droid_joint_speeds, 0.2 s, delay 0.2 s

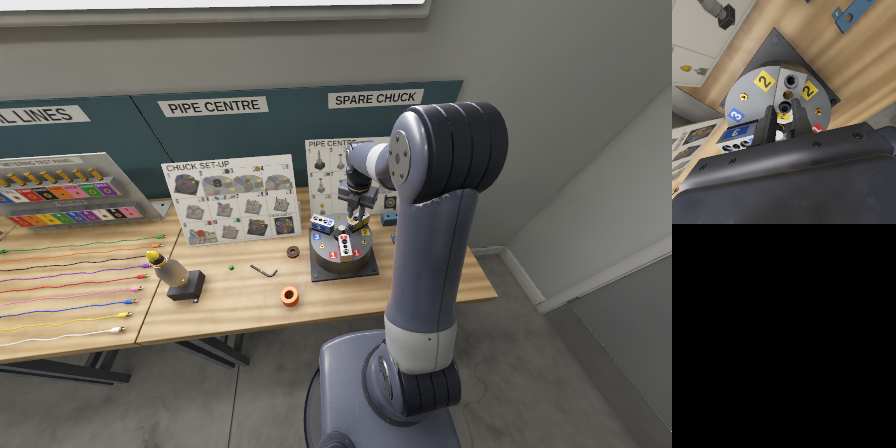R joints -5 31 87 0 62 33, 502 39 152, -1 0 -100, -48 -88 0, 24. Torso joints 538. Base. Head -5 50. Camera 18 147 699, 64 -6 -77, -9 -100 0

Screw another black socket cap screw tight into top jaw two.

[-0.01, -0.01, 0.02, -0.01, -0.02, -2.07, 0.79, 0.000, 0.000, 0.000, 0.00, 0.00, 0.00]
